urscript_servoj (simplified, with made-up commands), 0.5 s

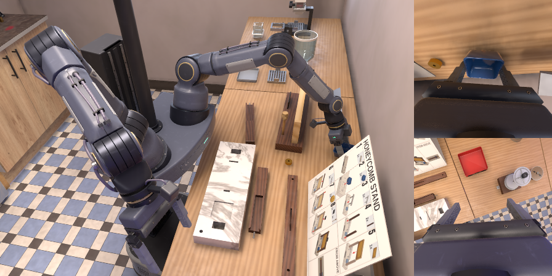R joints -12 -3 -41 97 -13 52 149, 406 -473 384, 40 -9 -91, 1 -99 10, 110. L joints 2 69 -36 70 52 24 123, 653 354 26, 42 0 -91, 1 100 0, 75. Torso joints 578. Base. Camera 676 -732 981, -40 64 -66, 88 48 -6
right: servoj([-0.2078, -0.0559, -0.7168, 1.6975, -0.2263, 0.9115, 2.6005])
right: rq_move(0)
left: servoj([0.0309, 1.1992, -0.6216, 1.2139, 0.9101, 0.4116, 2.1454])
left: rq_move(82)
set_torso([0.578])
set_base([0.000, 0.000, 0.0000])

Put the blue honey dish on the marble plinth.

left: servoj([0.0085, 1.1727, -0.6399, 1.2340, 0.9014, 0.4273, 2.1593])
left: rq_move(92)
set_base([0.000, 0.000, -0.0003])
